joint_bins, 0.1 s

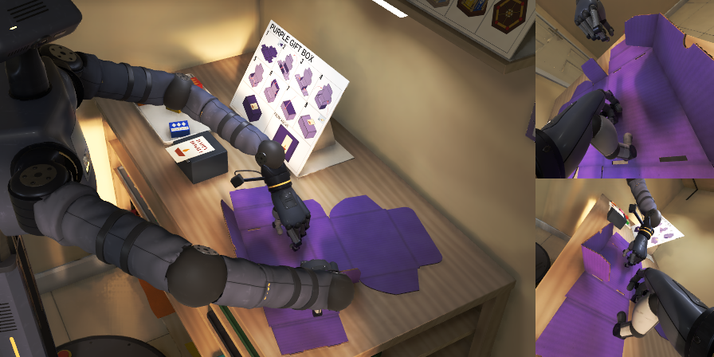R joints 91 46 -126 71 -15 52 72, 557 -237 62, 6 21 -98, 1 98 21, 27, tips 16 17 106, 16 77 107, 7 43 74, -10 40 66, -21 39 60. L joints 61 23 -83 76 81 -44 -27, 557 1 -1, 1 -1 -100, -31 95 -1, 28, tips 16 -17 106, 16 -77 108, 6 -44 74, -10 -40 66, -21 -39 60. Torso joints 704. Base. Camera 264 -1206 1178, 16 77 -62, 98 -20 0

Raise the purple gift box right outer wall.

124 125 128 114 122 140 125 74 128 128 128 128 128 128 128 128 128 128 128 128 128 128 128 128 128 128 128 128 128 128 79 128 128 128 128 128 128 128 128 128 128 128 128 128 128 128 128 128 128 128
